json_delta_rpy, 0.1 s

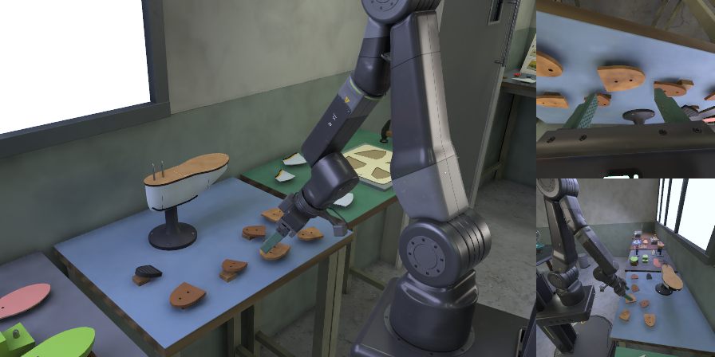R 430 -62 55, 59 6 -81, -9 100 0, 85. Base. Camera -25 774 647, 45 -79 -42, -86 -50 2

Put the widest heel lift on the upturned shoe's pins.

{"arm": {"position": {"x": 1.6, "y": -0.1, "z": -6.9}}}
